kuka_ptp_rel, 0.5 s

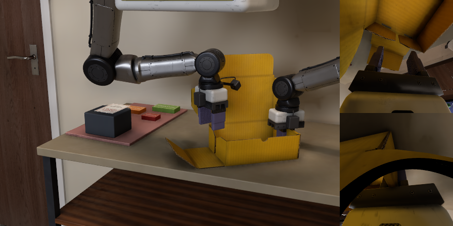R joints 49 24 -98 86 51 -66 27, 415 -86 27, 0 0 -100, 72 -69 0, 9. L joints 16 30 -72 123 24 -96 47, 236 75 109, 2 -4 -100, -50 -87 2, 58. Torso joints 567. Base. Camera -752 -427 451, 81 53 -27, 55 -84 0

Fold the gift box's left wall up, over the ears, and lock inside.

R: PTP_REL {A1 0.00, A2 -0.03, A3 0.01, A4 -0.07, A5 0.01, A6 0.03, A7 -0.04}
R: GRIP(8.8)
L: PTP_REL {A1 -16.80, A2 8.03, A3 8.18, A4 7.97, A5 -12.53, A6 10.61, A7 25.92}
L: GRIP(15.1)
